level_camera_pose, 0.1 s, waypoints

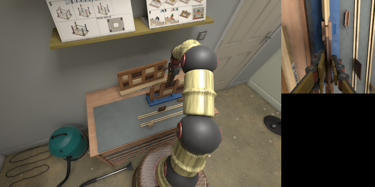R 247 733 682, 2 100 -2, 32 -2 -95, 13. Camera 947, 0 79 61, 100 0 0
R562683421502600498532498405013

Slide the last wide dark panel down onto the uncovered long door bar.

R562685420502600498532498405007
